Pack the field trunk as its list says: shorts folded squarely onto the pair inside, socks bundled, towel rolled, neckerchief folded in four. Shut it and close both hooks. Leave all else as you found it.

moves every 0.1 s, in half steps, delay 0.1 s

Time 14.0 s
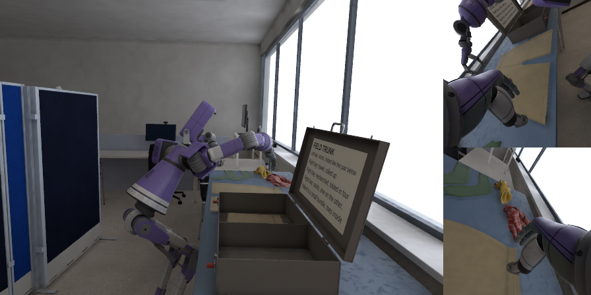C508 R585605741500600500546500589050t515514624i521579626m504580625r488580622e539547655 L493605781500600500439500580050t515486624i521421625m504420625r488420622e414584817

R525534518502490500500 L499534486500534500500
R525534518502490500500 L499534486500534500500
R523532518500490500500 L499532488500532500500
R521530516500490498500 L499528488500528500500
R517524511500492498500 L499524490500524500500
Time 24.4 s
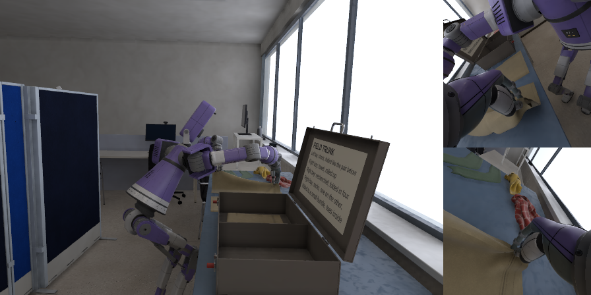C508 R593625739499600499533501595000t512548621i522555625m503557625r488551622e545563657 L494606751499600500481500598000t518455622i525442625m505442625r487446622e437586813

R501488492 L501470464
R500488494 L503470464
R500488496m502488494 L503470464
R500488496 L500474468
R500490496 L500480476
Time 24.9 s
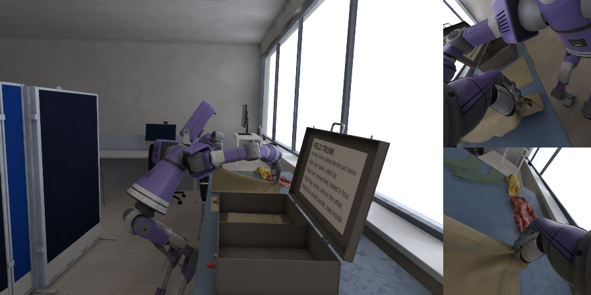C508 R593622737499600499533501594000t512548621i520554625m503557626r488551622e544561656 L495598741499600500481500598000t518455622i525442625m504442625r487446622e445582810

R500492496 L499484482
L501490488
hold
R500500500
hold
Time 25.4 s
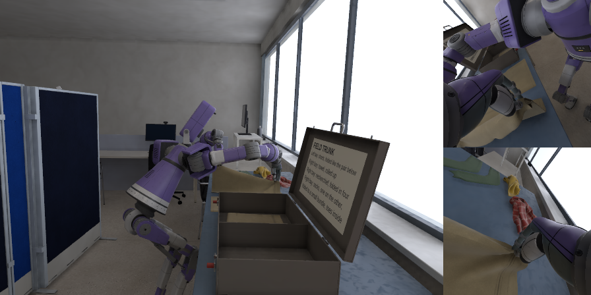C508 R593620737499600499533501594000t512548621i520554625m503557626r488551622e544560655 L495595737499600500481500598000t518455622i524442625m504442625r487446622e448579808

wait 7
B498497500
B494491500
B489485500
B485479500
B482474500
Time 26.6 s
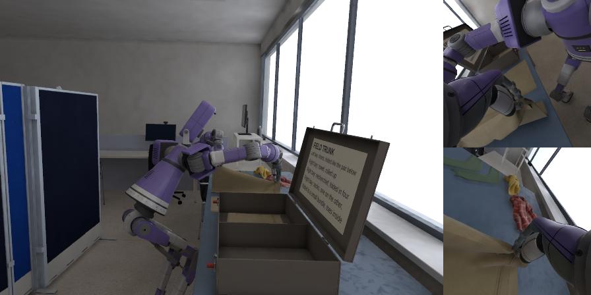C508 R593620732499600499533501594000t512548621i520554625m503557626r488551622e544560651 L495595732499600500481500598000t518455622i524442625m504442625r487446622e448579804

B480470500
B477467499
B476465499
B475463500
B475464500
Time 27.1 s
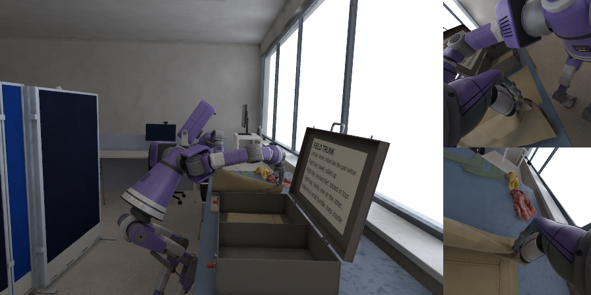C508 R593620711500600499533501594000t512548621i520554625m503557626r488551622e544560631 L495595711499600500481500598000t518455622i524442625m504442625r487446622e448579785

B476466500
B478468500
B480471500
B483475500
B487480500
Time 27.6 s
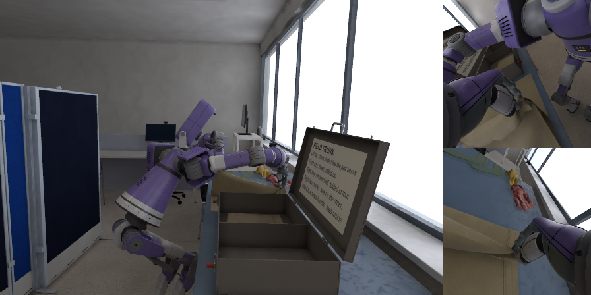C508 R594620689499600500533501594000t512548621i520554625m503557626r488551622e545560610 L496595690499600500481500598000t518455622i524442625m504442625r487446622e449579763

B491487500
B495493500
hold
hold
hold
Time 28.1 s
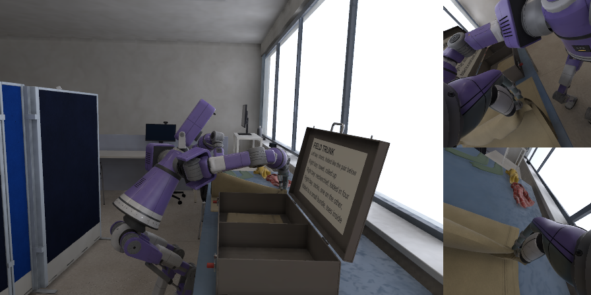C508 R594620684499600499533501594000t512548621i520554625m503557626r488551622e545560602 L496595684499600500481500598000t518455622i524442625m504442625r487446622e449579756

hold
hold
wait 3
R500500498 L500504494
R500502494502500500500 L501508488502500500500
R501504492 L499514480
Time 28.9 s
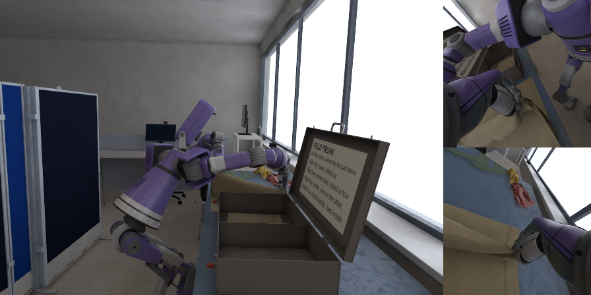C508 R594620684499600499533501594000t512548621i520554625m503557626r488551622e545560602 L496596683499600500481500598000t518455622i524442625m504442625r487446622e449580756

R501504488504500500500 L500518472504500500500
R501504488504500500500 L500522468504500500500
R501504486504500500500 L501522464504500498500
R499506486504500500500 L499522464504500498500
R499506486504500500500 L501524464
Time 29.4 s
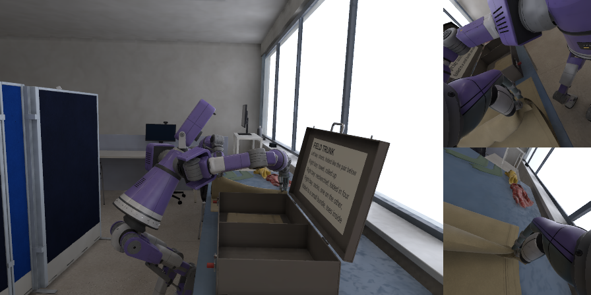C508 R594621681499600503533498594000t512548621i520554625m503557626r488551622e545562598 L496601675500600503481497598000t518455622i524442625m504442625r487446622e454580753

R501506484504500498500 L501524464504500500500
R501506486506500498500 L501524464504500500500
R501504486 L501522464504500498500
R501504486504500500500 L501524464504500498500
R501506486506498500500 L500524466504500500500
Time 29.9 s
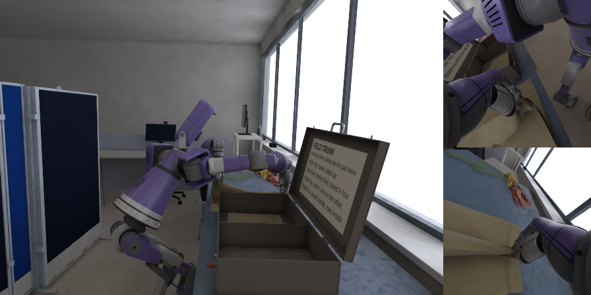C508 R594623677500600507533494594000t512548621i520554625m503557626r488551622e544563593 L496607666500600507481493598000t518455622i524442625m504442625r487446622e460581748

R501508484506500500500 L498526466504500500500
R501508484506500500500 L500528466504500500500
R501508486 L500530468504500500500e521498482
R501510486504500500500 L500530470504500498500e519500481
R501512486504500500500 L500532472504500498500
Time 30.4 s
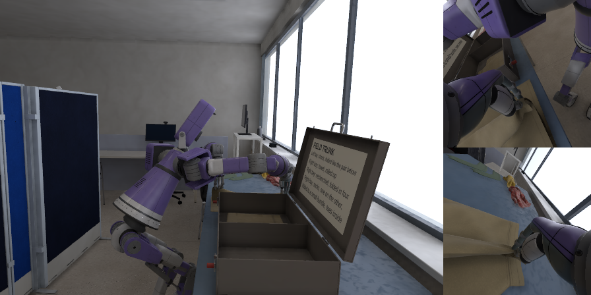C508 R594625673500599511532489594000t512548621i520554625m503557626r488551622e544566588 L496615657499599512481488597000t518455622i524442625m504442625r487446622e467582743

R501512486504500500500 L500532474
R501514488504500500500 L500534474504500500500
R501512488504500500500 L500532474504500500500
R501512488504500500500 L500534474504500500500
R501512490504500500500 L500532478504500500500
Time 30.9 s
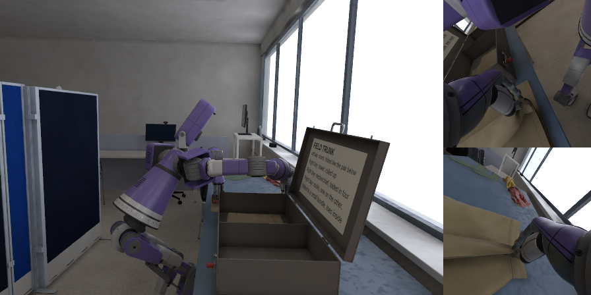C508 R595628670500599515533486594000t512548621i520554625m503557626r488551622e543569584 L496624650500599515481485597000t518455622i524442625m504442625r487446622e472584737

R501510490504500500500 L499526482
R501506492 L499518486
R500504496 L499510492502500498500
L500506496
L500502498500500500500
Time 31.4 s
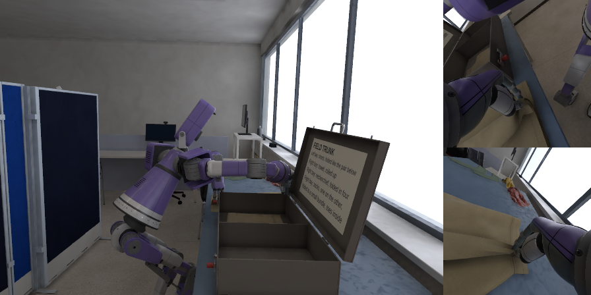C508 R595630668500599517533484593000t512548621i520554625m503557626r488551622e542571582 L496629647500598518481483597000t518455622i524442625m504442625r487446622e475587733

hold
hold
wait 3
R500502500498500500500 L500502500
R500504500496500500500 L500504500498500500500
R500504500492500499500 L500504500494500500500
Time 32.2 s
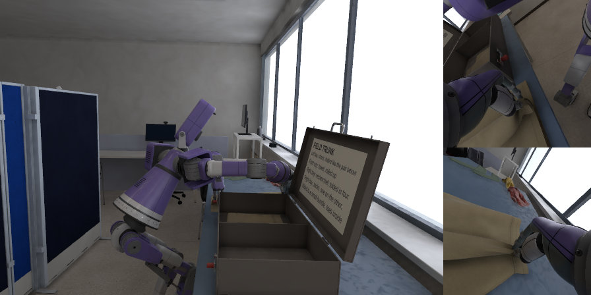C508 R595630668500599516533485593000t512548621i520554625m503557626r488551622e542571582 L496629647500599517481483597000t518455622i524442625m504442625r487446622e475587733

R500504500490500499500 L500506500492500499500
R500506502488498499500 L500508502492500499500
R500508500486498499500 L500510502492500499500
R500506500486500499500 L500508500492500499500
R502504500490502499500 L500506500494500500500
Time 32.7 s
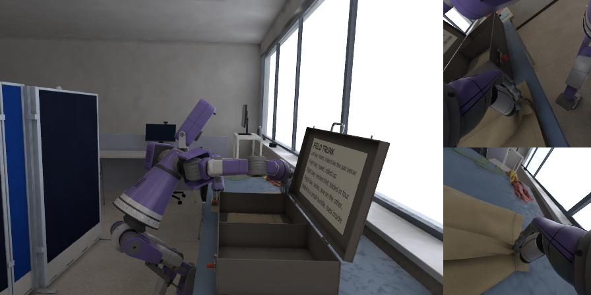C508 R595632668500600507532493595000t512548621i520554625m503557626r488551622e543568586 L496631647500599511481489598000t518455622i524442625m504442625r487446622e472591735

R502504500492500499500 L500504500496500500500
R500504500494500500500 L500504500
L500502500498500500500
hold
hold
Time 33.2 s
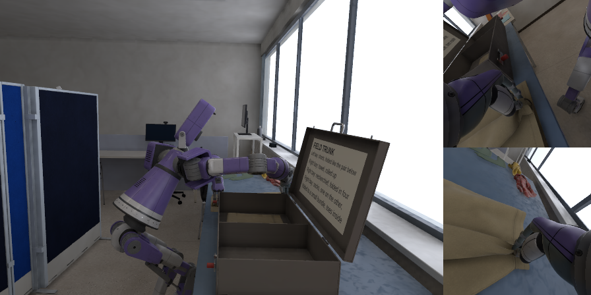C508 R595633668500600500532500595000t512548621i520554625m503557626r488551622e544567588 L496632647500600507481493598000t518455622i524442625m504442625r487446622e471593737

hold
Rt507523488i500484492m501490495r500502500 Lt502476487i496517492m500508496r500498500
Rt505504497i500498497m501501498r500509500 Lt499494497i496505497m500498499r500490501
Rt503480503i500514500m501513499r500520500 Lt498517502i498490500m500487500r500486500
Rt502472504i499519501m501513500r500517500 Lt498526503i498485501m500485501r500483500
Rt503469503i498520501m500515500r500509499 Lt499529503i499483501m500486501r500488499
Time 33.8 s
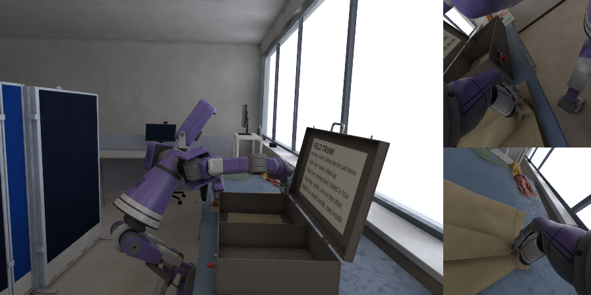C508 R595633668500600500532500595008t514540622i522561624m504564625r488564622e544567588 L496632646500600507481493598010t516461622i522438625m504435624r487435622e471593737

Rt501484501i499510501m500508501r500507499 Lt499515501i499491500m500494500r500492500
Rt500495500i499503500 Lt500504500m500498500
Rt500501500r500505500 Li500501500
hold
Rm500499500
hold
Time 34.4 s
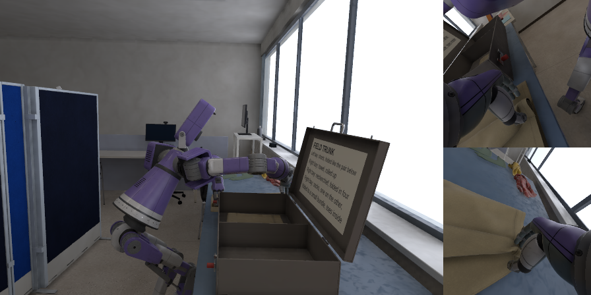C508 R595633668500600500532500595041t515519624i521575625m504574626r488575621e544567588 L496632646500600507481493598040t515481624i521426625m504425625r487425622e471593737

hold
R498490502 L500492500
R498478504500502500500 L500480500498500502500
R496466506500506500500 L500468502494500502500
R493458508500508502500 L502460504494500500500
R491448511500508502500 L502452506494500500500e497474510
R487444513500508500500 L503446510494498500500
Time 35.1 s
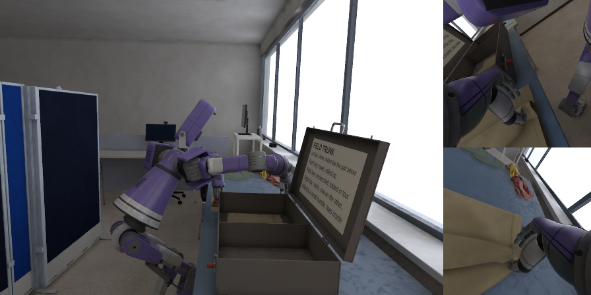C508 R594626669500600500536500593040t515519624i521575625m504574626r488575621e543563588 L496626647500600504481496598040t515481624i521426625m504425625r487425622e470591738

R483444515500512500500 L507446519494494502500
R479448518500516500500 L508450525496488502500
R476452522500518500500 L510454533498484500500
R474456524500520500500 L511456537500482500500
R472456524500520500500 L513458541500480500500
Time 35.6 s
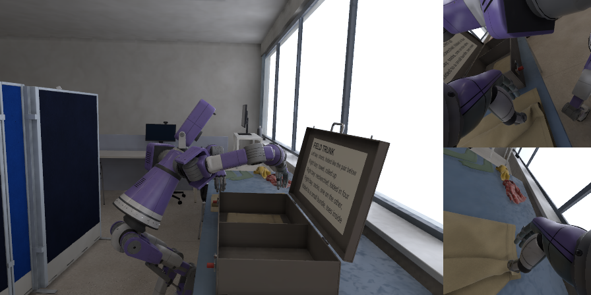C508 R589613673500600500547500588040t515519624i521575625m504574626r488575621e541554588 L498613652500600500474500596040t515481624i521426625m504425625r487425622e467584742

R472458522500518502500 L513460539500482500500
R474462520500516502500 L512462535500484500500
R479468518500514500500 L510468529500486500500
R485476515500510500500 L506478523502490500500
R489484509500506500500 L505484514502492500500
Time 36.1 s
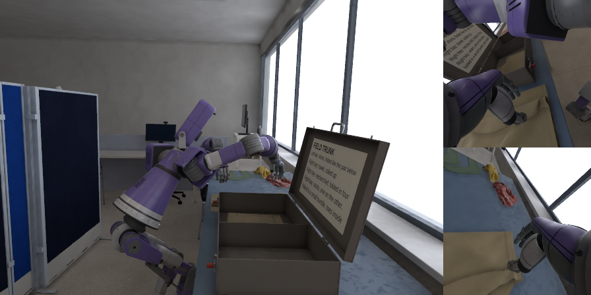C508 R583602679500600500560500580040t515519624i521575625m504574626r488575621e537544592 L501602661500600499459501591040t515481624i521426625m504425625r487425622e462579747

R494494504 L504492506
L500498502
hold
hold
R498506502500504500500t500498500i500503500m500503500r500503500 L502506502500502500500t500497500i500503500m500503500r500504500
R496514504500510500500t500492500i500508500m500509500r500508500 L504514506t500495500i500505500m500505500r500505500
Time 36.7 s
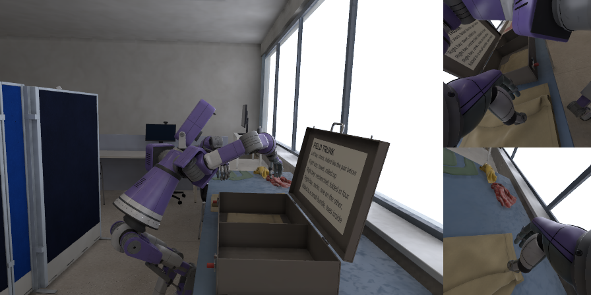C508 R581600680500600500562500578040t515519624i521575625m504574626r488575621e536542592 L501600663500600500456500590040t515481624i521426625m504425625r487425622e461577748

R491522507500516500500t500487500i500513500m500514500r500513500 L507524513500504500500t500499500i500501500m500501500
R487528507500520500500t500483500i500516500m500517500r500516500e501496514 L507528515500506500500t500490498i500505499m500502499e489518507
R485534509500524500500i500512500r500512500e505504514 L509534517500506500500t500498500i500501500m500502500e487520507
R485538509500528500500r500507500e509512517 L511536519500506500500t500493499i500505499m500503500e487524507
R483538511500528500500e511514521 L511540519500508500500t501487497i500509498m500505499e487528507
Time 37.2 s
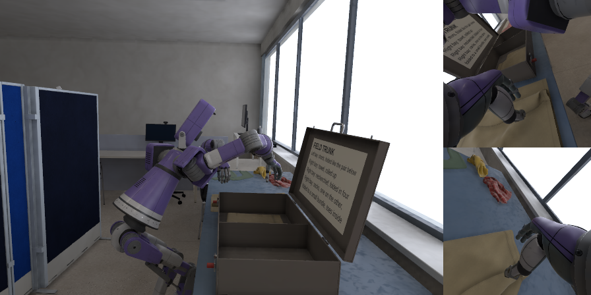C508 R579606681500600500574500568075t515502624i521592626m504592626r487592621e536541595 L503606666500600500459500591028t515473624i521431625m504429625r487430622e459581749

R483538511498528500500e512518523 L511538521500508500500t500502500i500499500m500500501
R483538511500528500500e514522525 L511538521500506500500m500499500
R483540511500528500500e514524525 L511538519500506500500t499510502
R485540511500528500500e514526527 L511538519500508500500m500499500
R483538511500528500500e514530529 L511538519500508500500
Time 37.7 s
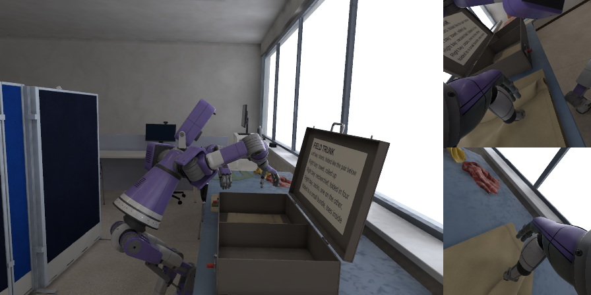C508 R575616684500600500589500546079t515500624i521594626m504594626r487595621e540546601 L506617672500600500465500594028t515474624i521431625m504431625r487430622e456588751

R485536509500528500500e514534529 L509536519500506500500
R487534509500528500500e512530529 L509534517500506500500
R487536507500522502500e512536527 L509534515500506500500
R489536507500516502500e513542519 L505536510
R494540504e511542511 L504540506500502500500
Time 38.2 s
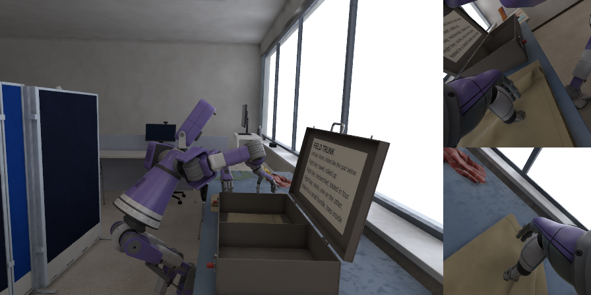C508 R571626687500600500597500523079t515500624i521594626m504594626r487595621e543554608 L508626676499600500472500596030t515476624i521431625m504430625r487430622e454594751

R498538502e508530507 L502540504
R500532500500500500500e506522504 L500532502
R500522498 L500520500
R500512494 L500512494
R499506490 L501506490
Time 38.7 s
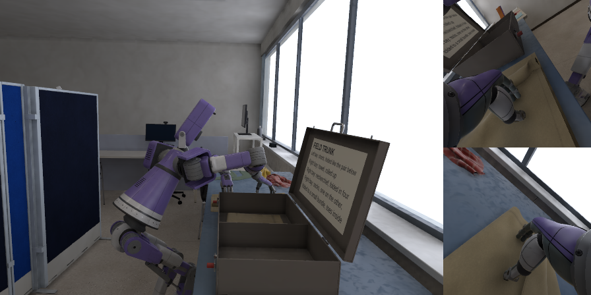C508 R570635687499600500598501519079t515500624i521594626m504594626r487595621e545562610 L509635677499600500472500596030t515476624i521431625m504430625r487430622e452598751

R501500484 L501500486
R502500478 L499498480
R500500474 L500498476
R500500472 L500500474
R500500470 L500500472
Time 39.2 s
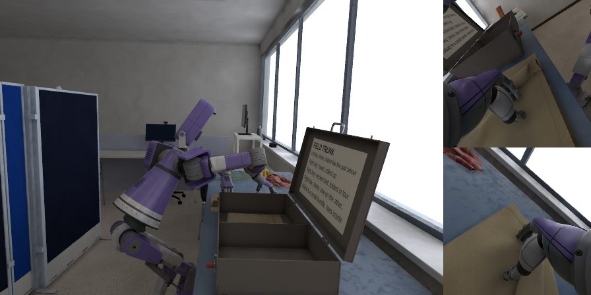C508 R570635683499600500598501520079t515500624i521594626m504594626r487595621e545562606 L509636673499600500472500596030t515476624i521431625m504430625r487430622e454599749

R502500470 L500500472
R500500470 L502500474
R500500470 L502500474
R500500470 L500500474
R502500472 L500500474
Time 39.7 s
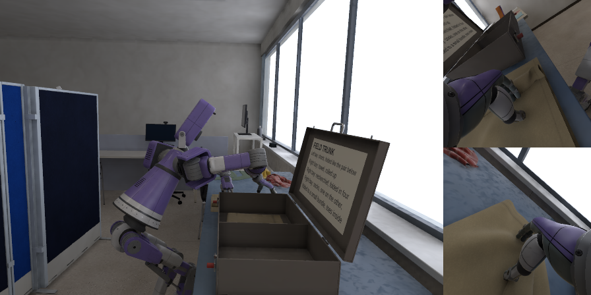C508 R570635675500600500598500520079t515500624i521594626m504594626r488595621e545562598 L509636666499600500472500596030t515476624i521431625m504430625r487430622e459600746

R502502470 L502500474
R500502472 L502500474
R499500484m500500499 L501500484
hold
R500500500
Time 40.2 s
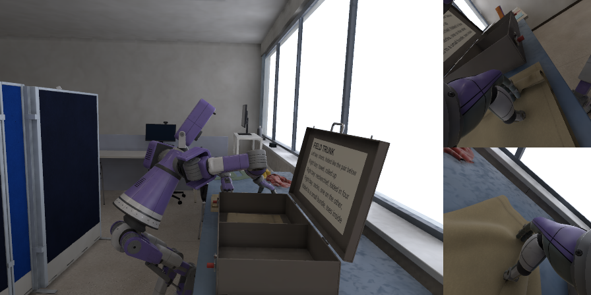C508 R570635668499600500598500520079t515500624i521594626m504594625r487595621e544562591 L509636659499600500472500596030t515476624i521431625m504430625r487430622e463600742

hold
Rm500500501
R500502500 L498500502494500498500
R500504500 L498502502488500495500
R500506500 L500504504486500495500
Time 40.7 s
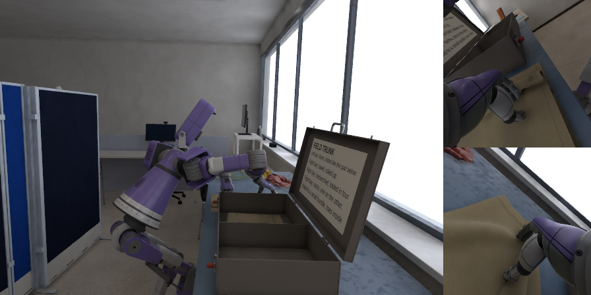C508 R570636668499600500598501520079t515500624i521594626m504594626r487595621e544562591 L509636660501600497472503596030t515476624i521431625m504430625r487430622e462601743

R500506500 L500504504488500495500
L500502502492500497500
L500502500t500503500i500497500m500498500r500498500
Rm500501499 L500502496
L502502494502500500500t500504500m500497500r500497500
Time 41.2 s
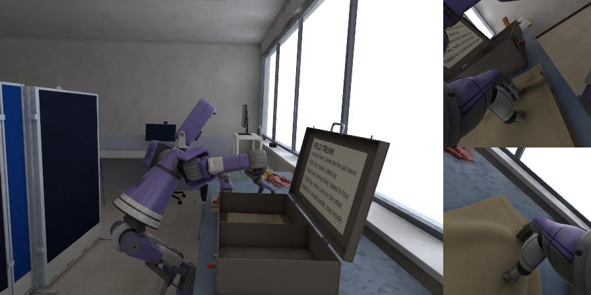C508 R570636668500600500598500520079t515500624i521594626m504594626r487595621e544563591 L509636660503599490472511595032t515477624i521429625m504430625r487429622e458604745

L502502494t500505500i500497500m500497500r500497500
L502502494502500502500t501505500m500497500r500497500
L500502494502500502500t500506500i500496500m500496500r500496500
L502502494502500500500t501506500
Rt499499500i500501499m500500501 L502502494502500500500t501507500i500496500m500496500r500496500
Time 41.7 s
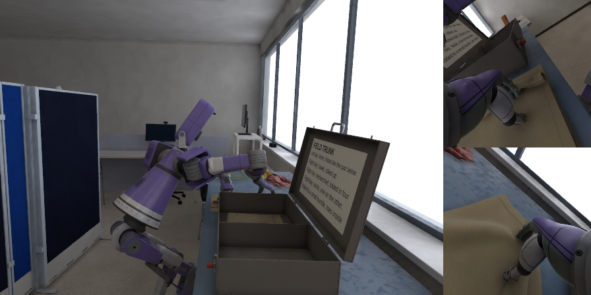C508 R570636668500600500598500520080t515500624i521594626m504594625r487595621e544563591 L509636658502600492472509596043t515483624i521425625m504425625r487424622e460604743

L502502496t501506501m500497500
L500502496t501508501i500496500m500495500r500496500
L500502496502500500500m500497500
L502502494t501509500i500495500m500496500r500495500
L502502494i500497500
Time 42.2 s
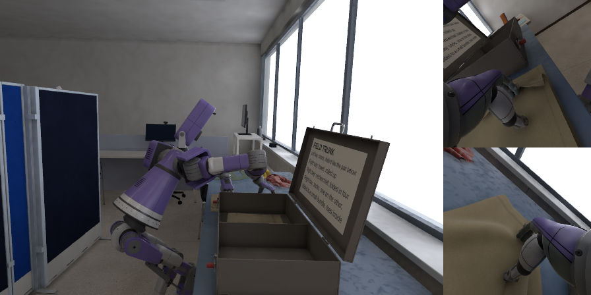C508 R570636668500600500598500520081t515499624i521595625m504594625r487595621e544563591 L510636657502600494472507596055t515489625i521420625m504419625r487419622e461603742

Ri501500500 L502502496t501509499i500495500m500495500r500495500
Ri501500501 L502502496500500500500
Rt500501500 L502502494t500508499i500495500m500495500r500496500
Ri500499501 Lt500507500m500496500r500496500
L502502496t500507500i500496500m500496500r500495500
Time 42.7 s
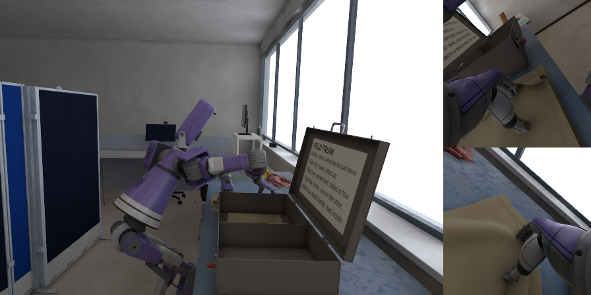C508 R570636668500600500598500520080t515499624i522595626m504594625r487595621e544563591 L510636655502600494473506596069t515498624i521413625m504413625r487413622e463603741

L502502496502500500500t500506500i500496500m500496500
L502502494t501506499i500496500m500496500r500496499
L500500494i500496500m500496500r500496500
Ri499500500 L500500494t500505499i500496500m500496500r500496500
Lt500504500m500497500r500497500
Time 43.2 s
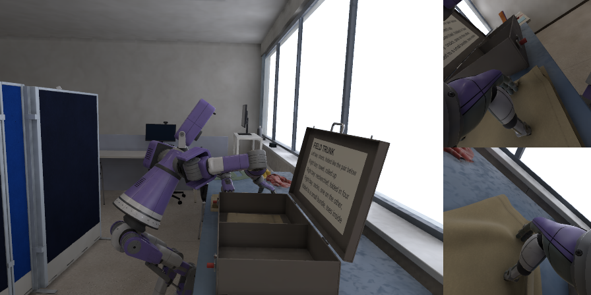C508 R570636668500600500598500520080t515499624i521594626m504594625r487595621e544563591 L511636654502600495472505596082t515505623i521407625m504407625r487406622e464603740

L502502496t500504500i500496500m500496500r500497500
L502500494t500502500i500496500
L502500494t500503500i500493500m500496500r500496500
L502500494i500494500e508492499
Ri500499499 L502502494502500500500t500503500i500493499m500496500r500495500
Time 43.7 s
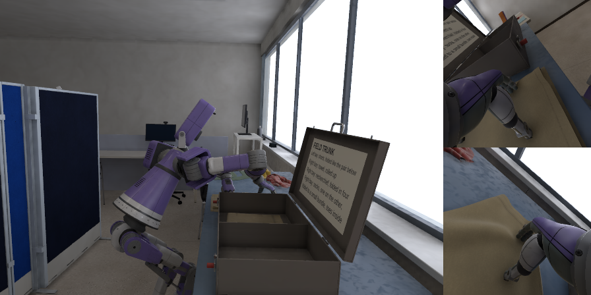C508 R570636668500600500598500520080t515499624i521594626m504594625r487595621e544563591 L511636653502600495472505596093t515509624i521400625m504402625r487402622e465603739

L502502494t500502499i500497499m500495500
L502500494t500503499i500497499m500493500r500496500
L502500494r500497500
Lt500504498i500497499m501493499r500496500
Ri500500501m500501500 L502502496
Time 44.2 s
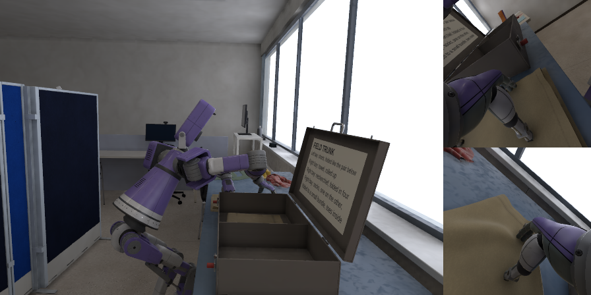C508 R570636668500600500598500520080t515499624i521594625m504594625r487595621e544563591 L511636651502600496473504596096t515513623i521395624m504395625r487396622e467601738

Lt500501499i500499500
Lt500499501m500497500
Rt501500500 Lt500498501m500498500
Lt500498501
Lm500499500
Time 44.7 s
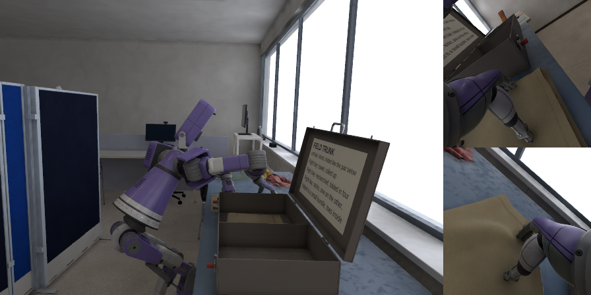C508 R570636668500600500598500520080t515499624i521594626m504595625r487595621e544563591 L512636651502600496472504596096t515513622i521395624m504391625r487393622e467601738

Lt500499501i500499500m499500500
Ri500501500
Lm500501500
Lt499499500
Lt499499500
R502500500m499500500
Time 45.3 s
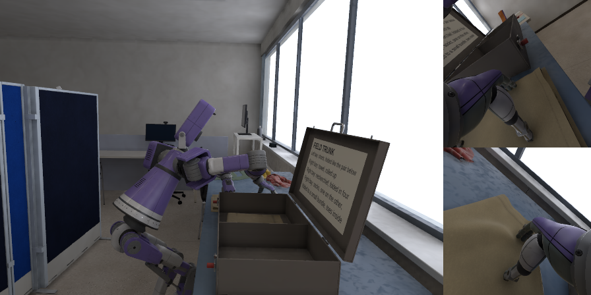C508 R570636668500600500598500520080t515499624i521595626m504595625r487595621e544563591 L512636651502600496472504596096t515512623i521394624m504392625r487393622e467601738

R502498500 L500502498m500501500
R500498500i501500499
R500496500m501500500 L500504500t500499500
R504498500m501500500
R510498501 Lt501498500
